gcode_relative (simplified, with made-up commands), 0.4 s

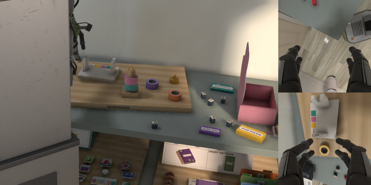R 446 -463 947, 10 -30 -95, -73 63 -27, 60, tips 19 -38 147, 18 38 147, -18 38 147, -18 -38 147. L 527 -25 986, 5 -12 -99, -93 35 -9, 126, tips 18 74 147, 18 -74 147, -18 -74 147, -18 74 147. Base. Camera -1071 347 1707, 70 -53 -48, -57 -82 6

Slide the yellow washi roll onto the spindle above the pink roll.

T1 G91 G1 X35.0 Y14.0 Z-12.4 A0.3 B13.0 C41.8 S60.6
